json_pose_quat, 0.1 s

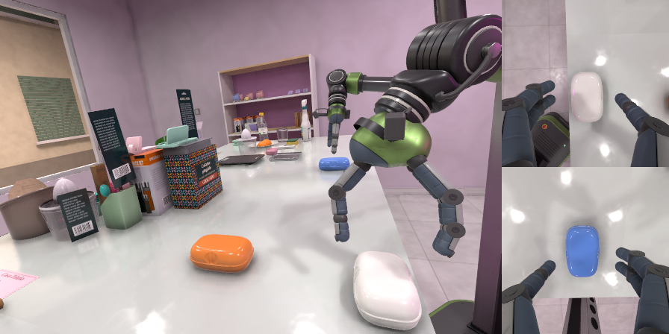R 283 -435 87, 7 -11 -99, -64 -77 4, 89, tips 0 -53 145, 12 52 147, -12 52 147. L 676 95 94, 33 27 -90, 61 -79 -2, 88, tips 0 53 146, 12 -52 146, -12 -52 146. Camera 923 284 264, -37 -90 -23, -90 41 -12
{"right": {"position": [0.283, -0.435, 0.087], "rotation": [0.040, 0.939, -0.336, 0.053], "gripper": 0.089, "thumb": [0.000, -0.053, 0.145], "index": [0.012, 0.052, 0.147], "middle": [-0.012, 0.052, 0.147]}, "left": {"position": [0.676, 0.095, 0.094], "rotation": [0.079, -0.924, -0.313, -0.205], "gripper": 0.088, "thumb": [0.000, 0.053, 0.146], "index": [0.012, -0.052, 0.146], "middle": [-0.012, -0.052, 0.146]}}

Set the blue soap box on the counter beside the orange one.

{"right": {"position": [0.283, -0.431, 0.082], "rotation": [0.019, 0.923, -0.382, 0.042], "thumb": [0.000, -0.054, 0.146], "index": [0.012, 0.053, 0.147], "middle": [-0.012, 0.053, 0.147]}, "left": {"position": [0.670, 0.090, 0.091], "rotation": [0.035, -0.907, -0.355, -0.222], "thumb": [0.000, 0.054, 0.145]}}
